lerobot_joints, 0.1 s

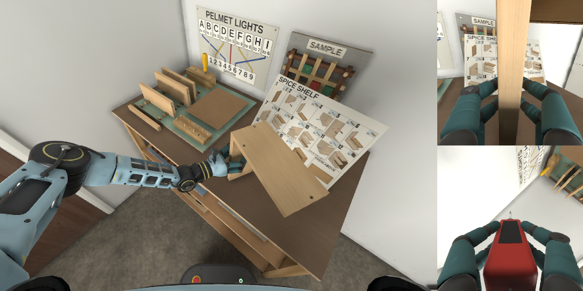R joints 148 58 -112 99 -86 37 70, 588 -200 687, 90 40 -18, -40 55 -73, 30, tips 19 -22 130, 19 24 130, -19 26 130, -19 -25 130. L joints 69 24 -122 86 -93 -40 -102, 491 -89 151, 44 -90 -1, -90 -44 3, 10, tips 19 14 130, 19 -12 130, -19 -13 130, -19 13 130. Torso joints 772. Base. Head 0 52. Camera 129 -2 665, 61 0 -79, 0 -100 0
{"right_j1.pos": 148.0, "right_j2.pos": 57.9, "right_j3.pos": -112.4, "right_j4.pos": 99.3, "right_j5.pos": -86.0, "right_j6.pos": 37.4, "right_j7.pos": 70.0, "right_grip.pos": 27, "right_thumb_x.pos": 19.1, "right_thumb_y.pos": -22.4, "right_thumb_z.pos": 129.8, "right_index_x.pos": 18.6, "right_index_y.pos": 23.7, "right_index_z.pos": 130.0, "right_middle_x.pos": -18.6, "right_middle_y.pos": 25.7, "right_middle_z.pos": 130.1, "right_ring_x.pos": -18.6, "right_ring_y.pos": -24.6, "right_ring_z.pos": 130.4, "left_j1.pos": 69.2, "left_j2.pos": 23.7, "left_j3.pos": -121.6, "left_j4.pos": 85.9, "left_j5.pos": -93.1, "left_j6.pos": -40.3, "left_j7.pos": -102.1, "left_grip.pos": 9, "left_thumb_x.pos": 19.1, "left_thumb_y.pos": 14.1, "left_thumb_z.pos": 129.6, "left_index_x.pos": 18.6, "left_index_y.pos": -12.4, "left_index_z.pos": 130.2, "left_middle_x.pos": -18.6, "left_middle_y.pos": -13.4, "left_middle_z.pos": 130.3, "left_ring_x.pos": -18.6, "left_ring_y.pos": 13.1, "left_ring_z.pos": 129.8, "t1.pos": 771.8, "forward.pos": 0.0, "left.pos": 0.0, "turn_left.pos": 0.0, "pan.pos": 0.0, "tilt.pos": 51.9}

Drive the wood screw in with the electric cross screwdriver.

{"right_j1.pos": 149.2, "right_j2.pos": 50.4, "right_j3.pos": -114.6, "right_j4.pos": 96.5, "right_j5.pos": -78.1, "right_j6.pos": 50.8, "right_j7.pos": 63.8, "right_grip.pos": 14, "right_thumb_x.pos": 18.1, "right_thumb_y.pos": 12.5, "right_thumb_z.pos": 111.9, "right_index_x.pos": 22.6, "right_index_y.pos": -28.3, "right_index_z.pos": 90.0, "right_middle_x.pos": -15.6, "right_middle_y.pos": -28.4, "right_middle_z.pos": 83.1, "right_ring_x.pos": -16.6, "right_ring_y.pos": 28.3, "right_ring_z.pos": 81.4, "left_j1.pos": 69.2, "left_j2.pos": 23.8, "left_j3.pos": -121.6, "left_j4.pos": 86.1, "left_j5.pos": -92.9, "left_j6.pos": -40.2, "left_j7.pos": -101.5, "left_grip.pos": 0, "left_thumb_x.pos": 19.5, "left_thumb_y.pos": -20.1, "left_thumb_z.pos": 108.4, "left_index_x.pos": 17.6, "left_index_y.pos": 35.5, "left_index_z.pos": 78.2, "left_middle_x.pos": -19.6, "left_middle_y.pos": 35.5, "left_middle_z.pos": 79.3, "left_ring_x.pos": -19.6, "left_ring_y.pos": -34.0, "left_ring_z.pos": 83.8, "t1.pos": 771.0, "forward.pos": 0.1, "left.pos": -0.2, "turn_left.pos": 0.0, "pan.pos": -0.1, "tilt.pos": 52.0}
